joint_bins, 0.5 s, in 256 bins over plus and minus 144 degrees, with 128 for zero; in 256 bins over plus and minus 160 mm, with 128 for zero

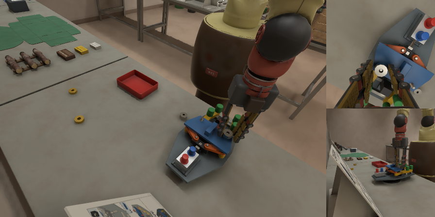R joints -22 23 36 91 0 30 -6, 539 212 116, 0 0 -100, 47 -88 0, 35. Torso joints 273. Base. Camera 927 226 504, -60 -39 -70, -61 79 8

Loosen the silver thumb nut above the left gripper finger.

128 128 128 128 128 128 179 68 128 128 128 128
